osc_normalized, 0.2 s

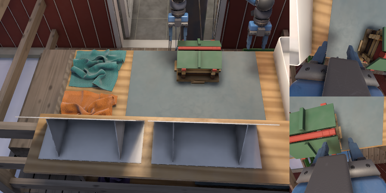R 351 -97 209, 33 1 -94, 0 -100 -1, 60. L 395 280 199, 26 0 -97, 0 -100 0, 60. Base. Camera 1501 -99 1366, -56 -10 -82, -7 99 -7

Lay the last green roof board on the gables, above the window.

[0.085, -0.303, -0.022, 0.000, 0.041, 0.003, -0.34, 0.000, 0.000, 0.000, 0.000, 0.000, 0.000, -0.28, 0.000, 0.000, 0.000]
